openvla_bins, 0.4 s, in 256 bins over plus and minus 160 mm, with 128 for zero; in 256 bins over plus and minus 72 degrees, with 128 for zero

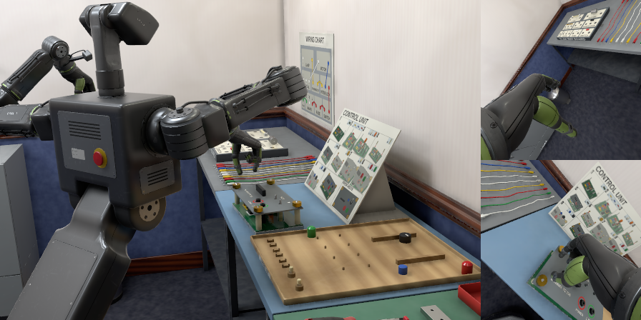R 23 29 1718, 5 97 25, 89 -16 42, 21, tips 15 21 125, 15 72 126, 6 43 74, -10 40 66, -22 39 60. L -522 -186 1864, 5 97 24, -31 24 -92, 96, tips 15 12 123, 21 -106 124, 4 -106 125, -13 -107 122, -28 -104 102. Base. Camera 579, -5 -97 -25

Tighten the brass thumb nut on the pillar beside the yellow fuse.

115 130 126 127 100 120 56 128 128 128 128 128 128 128 128 128 128 128 128 128 128 128 128 128 128 128 128 128 255 128 128 128 128 128 128 128 128 128 128 128 128 128 128 128 128 128 128
